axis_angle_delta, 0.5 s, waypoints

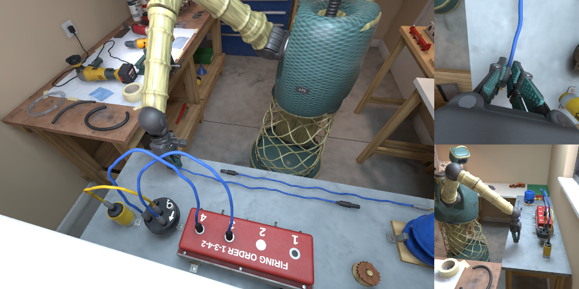R 792 -312 880, 6 10 -99, 99 11 7, 13. Base. Camera 1038 97 1536, -49 -37 -79, -52 85 -8

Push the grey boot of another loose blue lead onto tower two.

position: 1.8 0.9 6.1; rotation: 0.63 -0.35 -0.70 33.0; gripper: 0.0
base: 0.0 0.0 0.0
